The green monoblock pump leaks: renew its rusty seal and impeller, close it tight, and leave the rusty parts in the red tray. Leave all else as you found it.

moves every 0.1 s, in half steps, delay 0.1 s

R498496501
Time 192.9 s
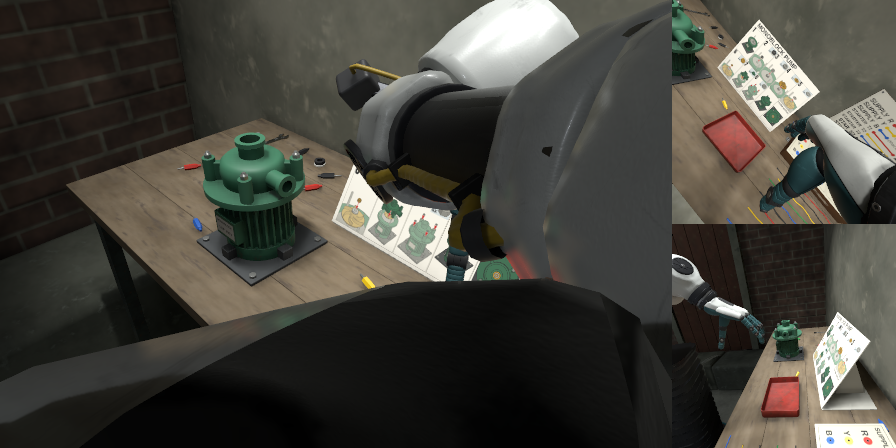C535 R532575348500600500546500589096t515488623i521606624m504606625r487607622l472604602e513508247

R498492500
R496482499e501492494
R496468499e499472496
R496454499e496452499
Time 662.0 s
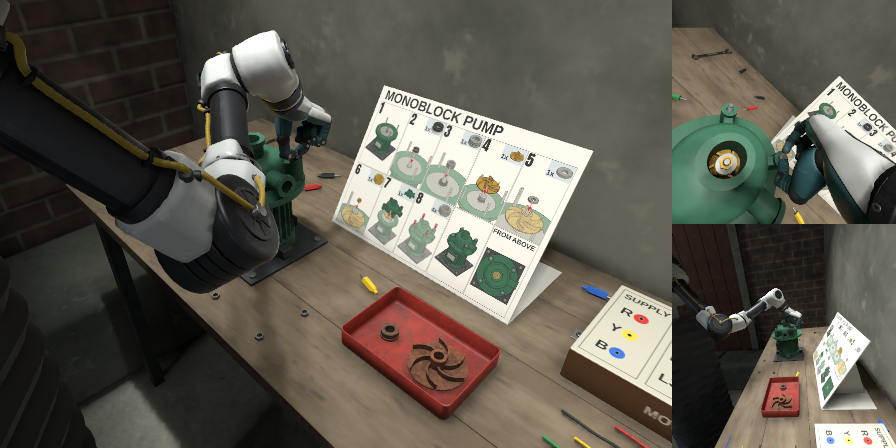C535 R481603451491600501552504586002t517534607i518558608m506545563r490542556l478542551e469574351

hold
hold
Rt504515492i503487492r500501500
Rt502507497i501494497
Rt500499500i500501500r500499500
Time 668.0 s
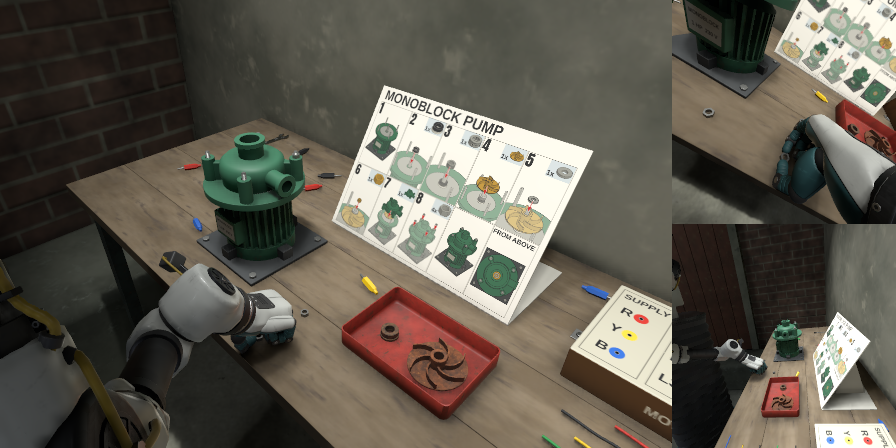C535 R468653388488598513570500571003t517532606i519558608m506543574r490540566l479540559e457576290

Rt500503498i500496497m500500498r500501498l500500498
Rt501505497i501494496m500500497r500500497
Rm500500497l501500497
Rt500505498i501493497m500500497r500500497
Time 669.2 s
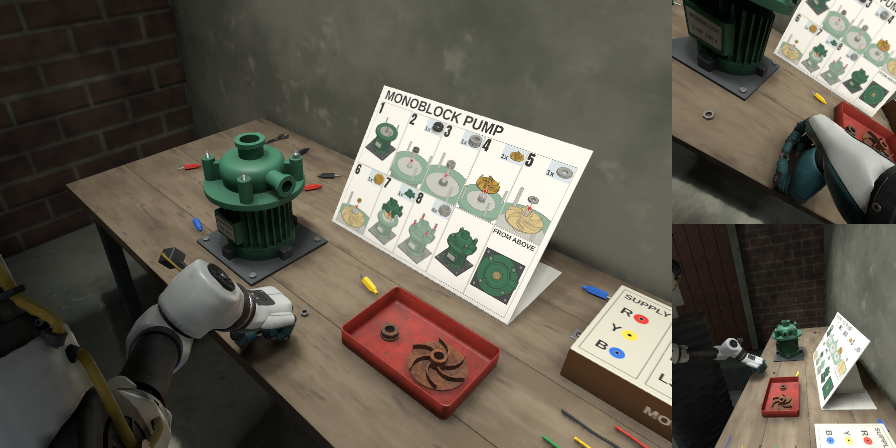C535 R468650388487598512569500572002t518534606i518557608m506543565r490541558l478541553e458575289

R471416540498450500500m500501500r500502500
R465414549498440500500m500500502r500501501l500500501
R461412556500436500500r500500502
R459410558500434500500r500500501
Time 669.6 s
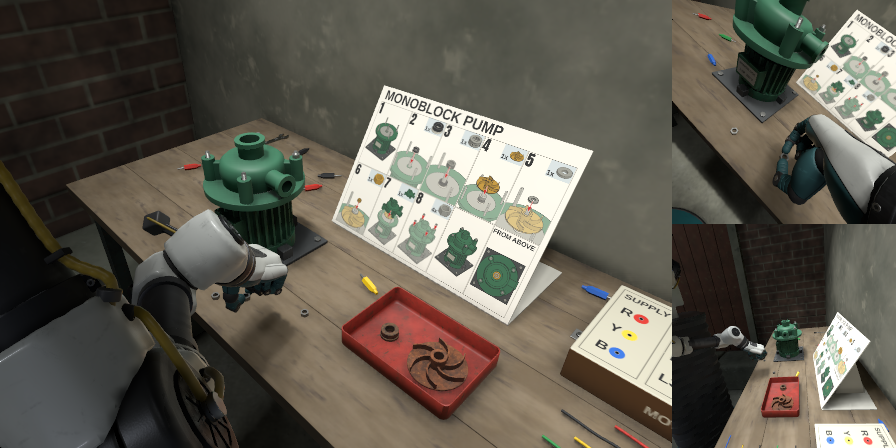C535 R462634395484599507542500591002t518534606i519557608m506544564r490542557l478541552e472568292

R460412562500436500500t500503498i501495497m500500499
R460414568500436500500t500504498i501494497r500501498l501500499
R461418573500436502500m500501498
R462422577500436500500t500505497i501493496
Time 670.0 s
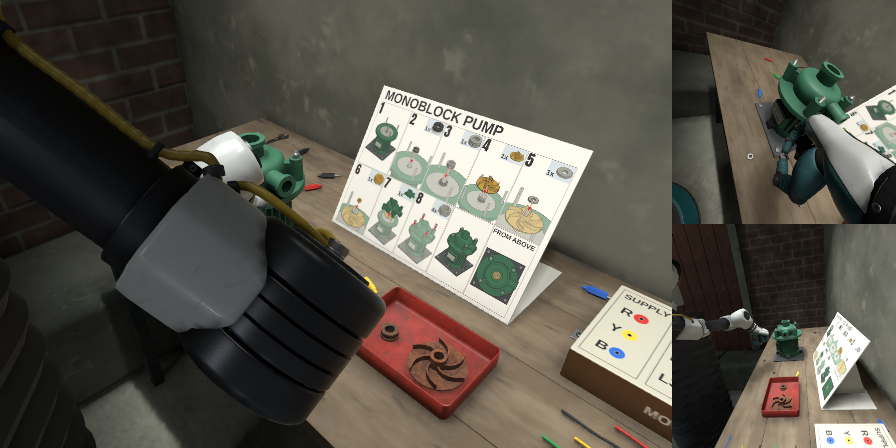C535 R454616407483599499495500600002t518534606i519557608m506544565r490542558l478541553e492555309

R469436577500442500500l500501499
R469444575500444500500m500500499
R472456571500444502500
R474464572500442502500
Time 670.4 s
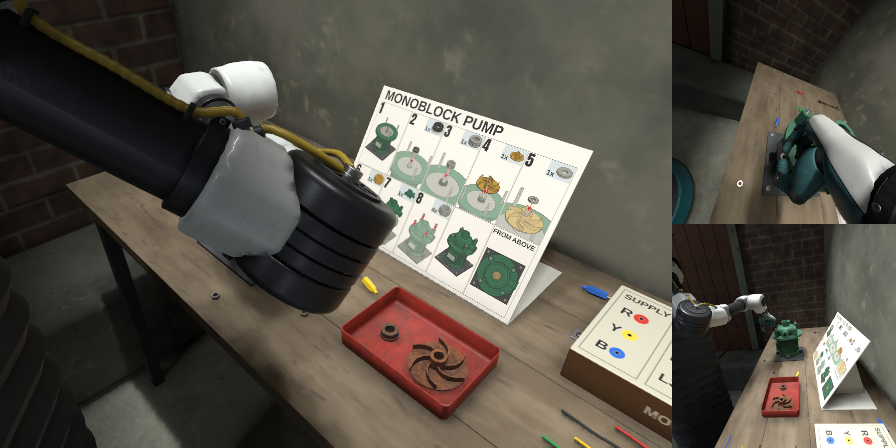C535 R448602423485599492453500588002t518534606i518557608m506545563r490543557l478542551e492558330

R475474574500440500500
R477482575500436498500
R479490575500434500500
R481498569500436500500
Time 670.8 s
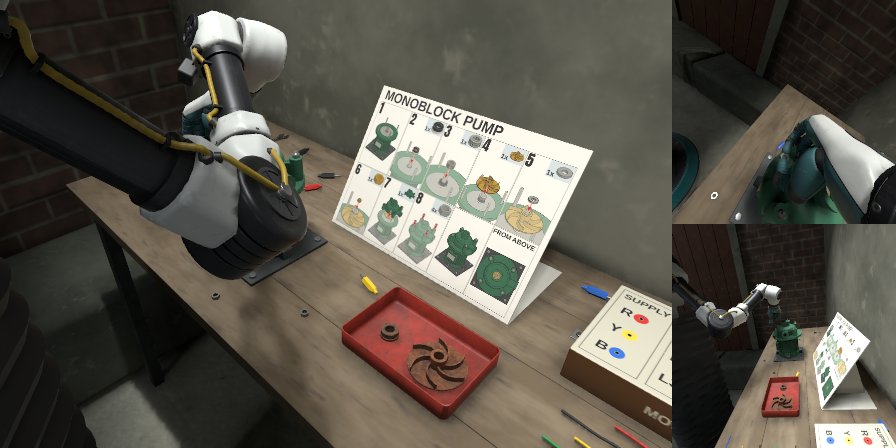C535 R443597438490598486420500560002t518534606i518557608m506545563r490543556l478542551e473570355

R485502560500442498500
R489504545500452498500
R493504529502466499500
R497500512502482499500
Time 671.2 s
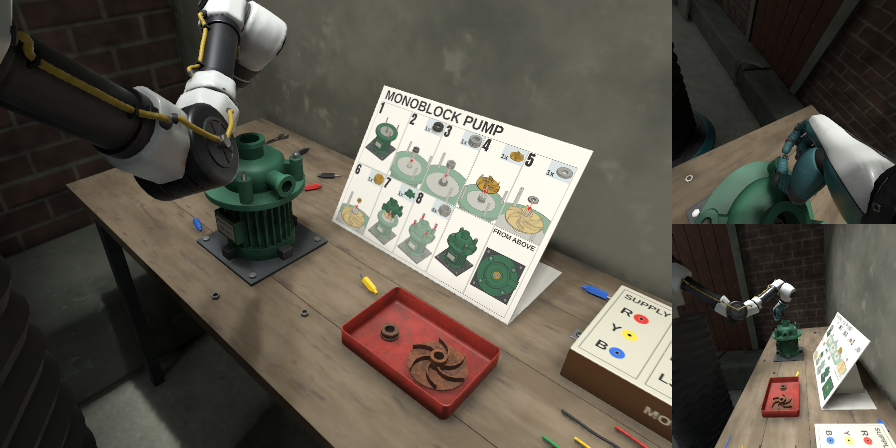C535 R440598451496598482402500521002t518534606i518557608m506545563r490543556l478542551e454564380

Rt499504498i501494497r500501499
Rt499502499i501496498
R499498498t499501499m500500502r500499501l500499501
Rm500499503r500499502l501499502
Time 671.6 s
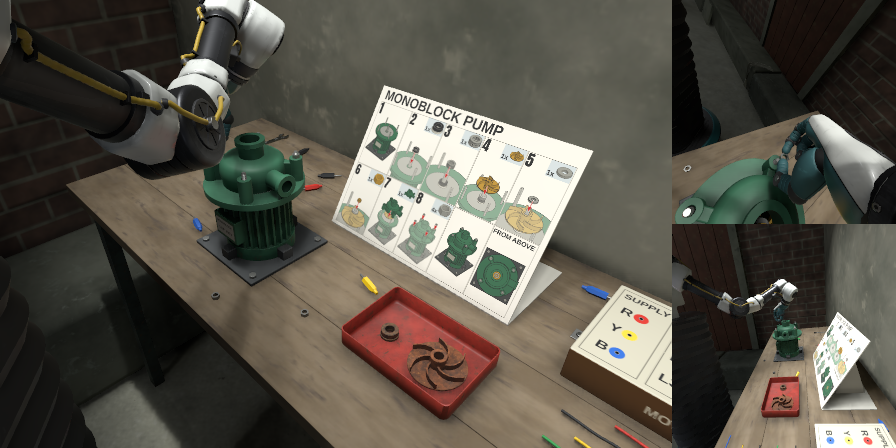C535 R440598453498599483401500513002t517534606i518557608m506545563r490543556l478542551e451561384

Rr500499503
Rl501499502
hold
hold
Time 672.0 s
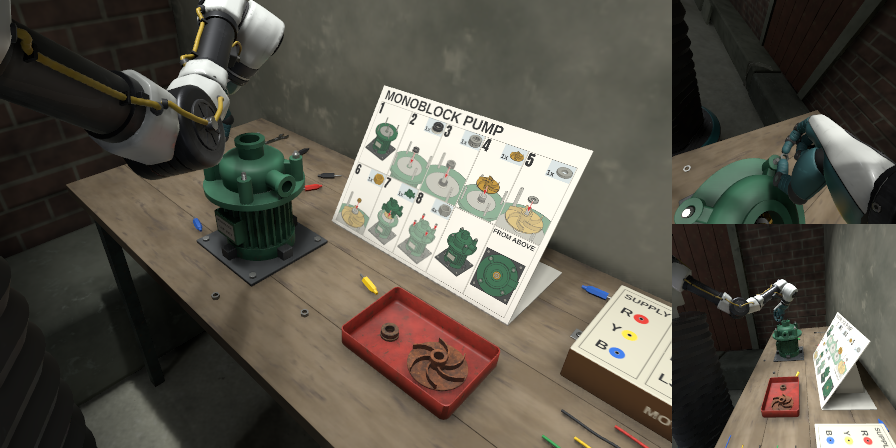C535 R440599453498599483401500514002t517534606i519557608m506544566r490542559l479540554e451561384

R500504494
R502510492
R501512494
R499510496
hold
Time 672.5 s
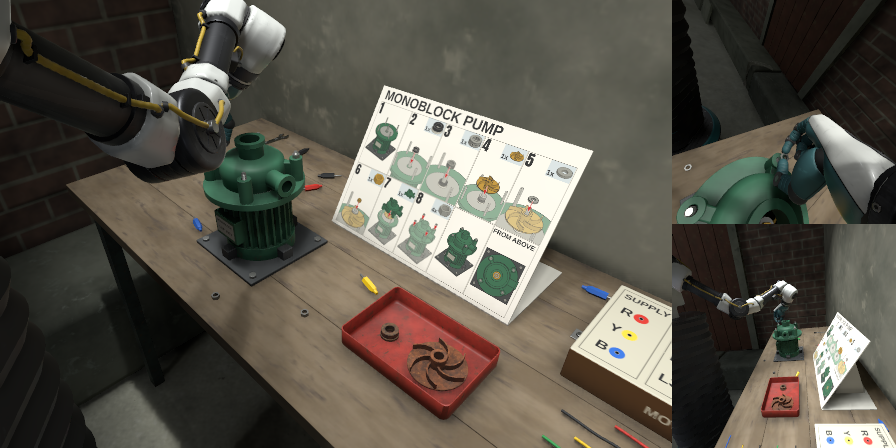C535 R440601452498599483401500514002t517534606i519557608m506544566r490542559l479540554e451562383

Rm500500501
R499498498
hold
hold
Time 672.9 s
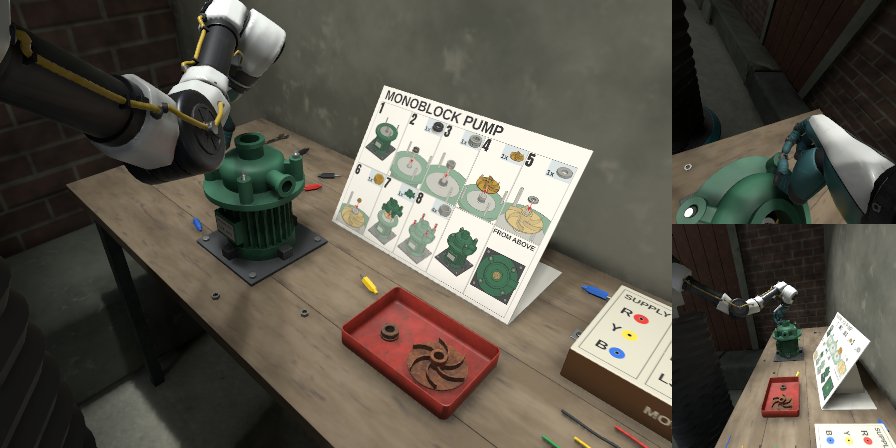C535 R440602452498599483401500514002t517534606i519557608m506544566r490542559l479540554e451562383

hold
R499496496
hold
R499496496
hold
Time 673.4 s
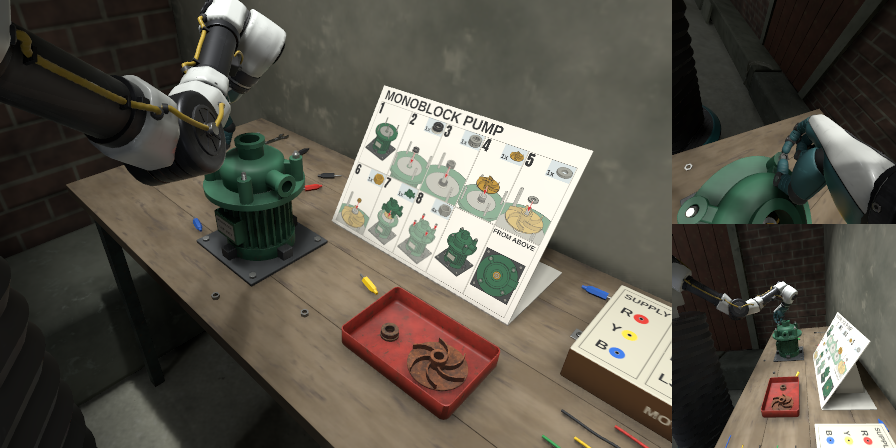C535 R440602452498599483401500514002t517534606i519557608m506544567r490542559l479540554e451562383

hold
R499502498t500502499i501495497
R499506498500504498500t500503499m500500499r500500499l500501499
R499506498508526492500m500501498r499500498
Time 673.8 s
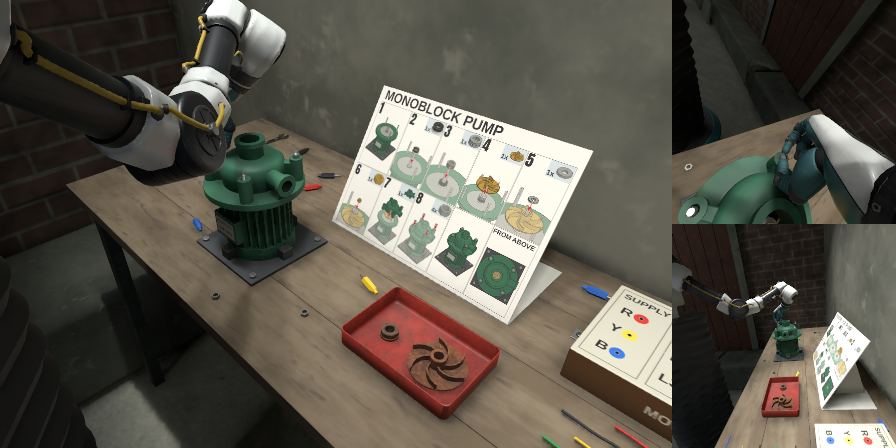C535 R440602452498599483401500514002t517534606i519557608m506544567r490542559l479540554e451563383

R499502496518550486500i501494496l500501498
R500500494523570481500t500505498i501493496m500501498r500501498
R500502494524586479500i501492496
R499500496518598484500t501506497i501491495l500500499
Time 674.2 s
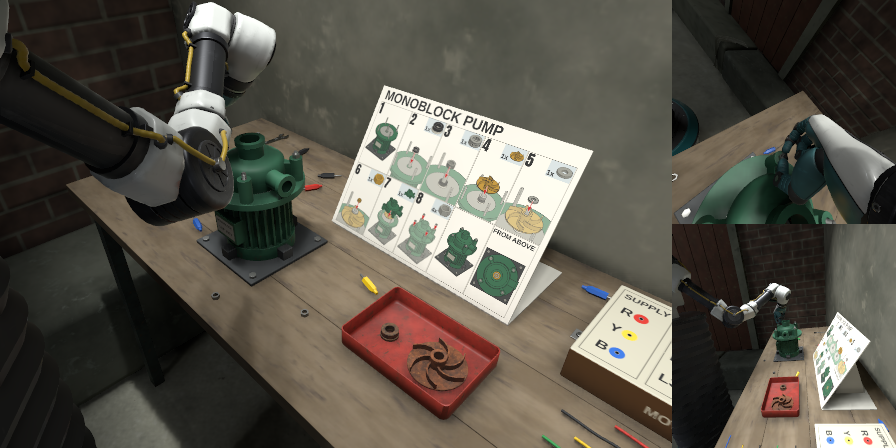C535 R441603452503600493411506544002t517534606i519558608m506545564r490542557l478541552e455571371

R499500496515606491500t501507497i502490495m500500499
R499500496511608497500i502489494
R499500496511608499500
R500500494510608500500r499500499
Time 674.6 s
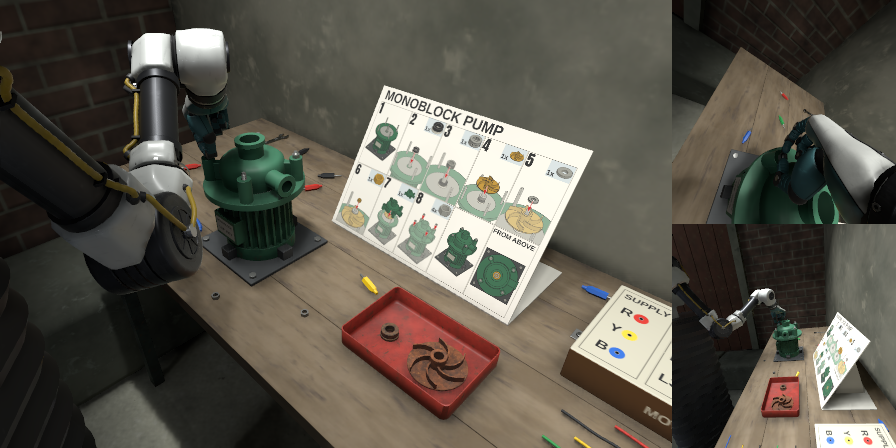C535 R441603452509600499465504594002t517534606i519558608m506545563r490543556l478541551e445582357

R500500494511608499500
R500500494509606498500
R500500494507594498500
R500500494505566497500t500505498i501493496
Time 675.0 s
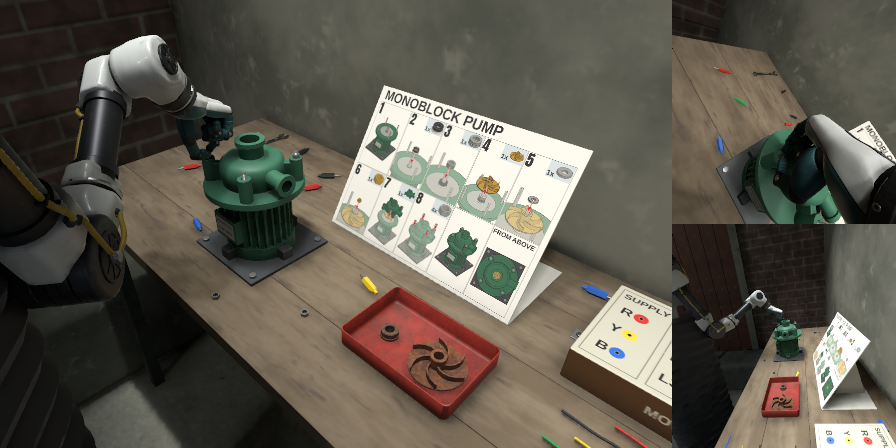C535 R441603452508600500541497591002t518534606i518558609m506545563r489543556l478541551e424585356

R499500496500510498500t500501500i500498499
R499500496496458499500t500498500i500502500
R500500498494420500500t500496501i500504500
R498498500491400502500t500495501i500505500
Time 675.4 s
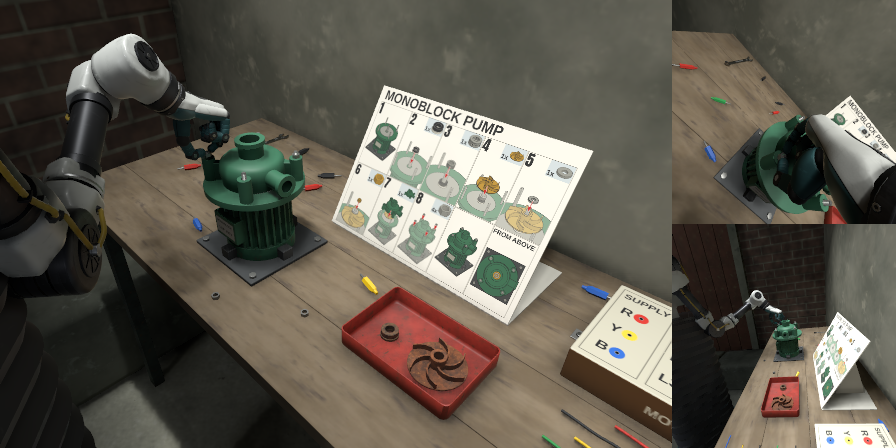C535 R441603452509600500553496585003t518534606i518558608m506545563r489543556l478541551e421584357

R496496499491390502500t500498500i499503500
R494494500492388500500i499503500m500499504r500499502l500499501
R494496500492388500500m500498507r501498506l501498505
R494496500489388501500t500502500i501497499m500499510r501498510l501498509
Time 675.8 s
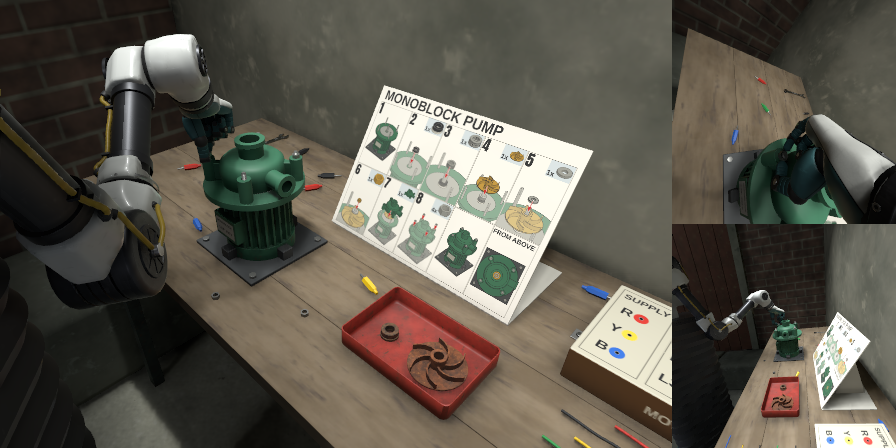C535 R442603452510600499481502598009t518530606i518563609m506545564r489542556l478541551e440584356

R496496499489384503500t500505500i501494499r500499508l501499507
R496494499489382503500
R496494499491396504500i500495500
R494494499493420502500t500498500i500499499
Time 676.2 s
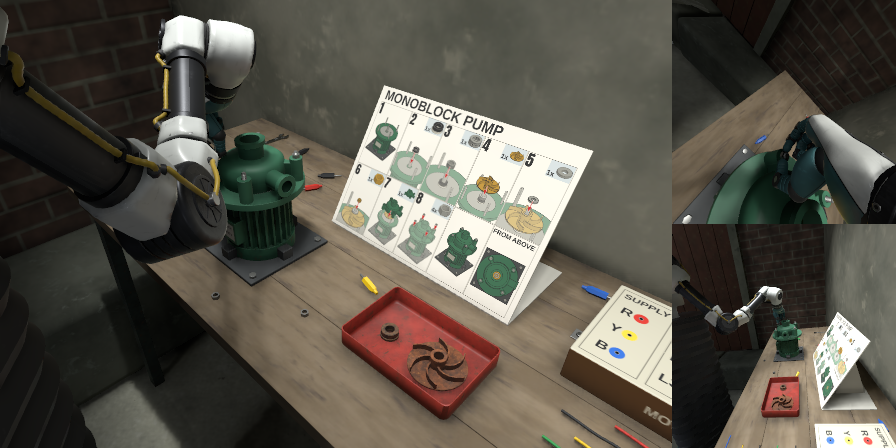C535 R441603452510599499415509551003t518534606i518560608m507544574r490540566l479539559e453575367

R496494499498468501500t500501498i501496497m500500499r500500499l500500499
R498494500502522500500t500505497i501493496m500500497r500500497l500500497
R501496496506570500500i501494497l501500497
R501496496510600500500t500502499i500497498m500500497r500500497
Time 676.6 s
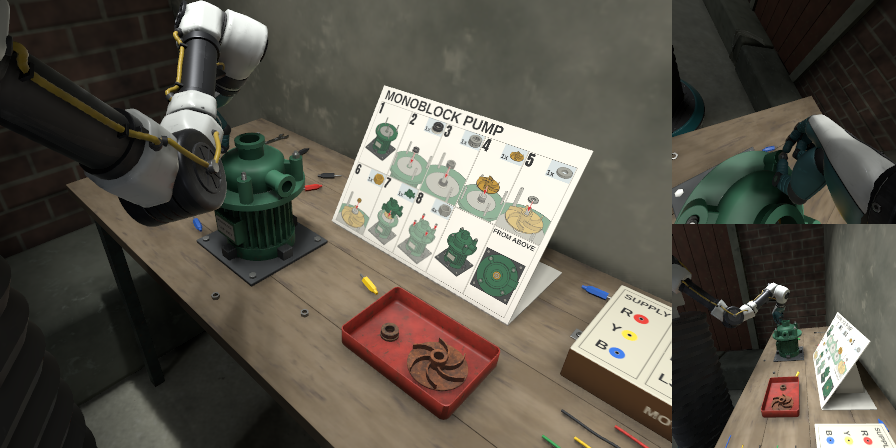C535 R441603452509600499404509528002t518534605i518558607m507544572r490540565l478539558e452571373

R501498496512614501500m500500497r500500497l501501498
R499498496510616500500t501502499i501495497m500500497l501500498
R499498496511612499500t500503499i501494497m500500497r500500497l500500498
R499498496511610499500t501504499i502492496m500500497l500500498
